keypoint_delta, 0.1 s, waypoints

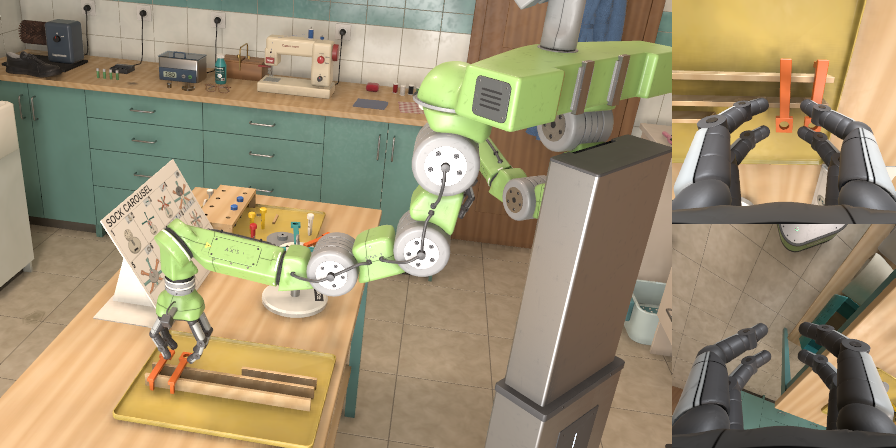R 360 756 1720, 0 100 0, -90 0 -43, 34, tips 18 -25 146, 18 25 146, -18 25 146, -18 -24 147. L -264 876 1194, 0 100 -1, -99 0 16, 34, tips 18 25 146, 18 -25 146, -18 -25 146, -18 25 146. Base. Camera 1809, 3 43 90, 100 -7 0

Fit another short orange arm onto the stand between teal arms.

R500500500504500502495500498i500500500m500500500r500500500 L499500497505501500496500501t500498500i500502500m500502500r500497500 B500500500
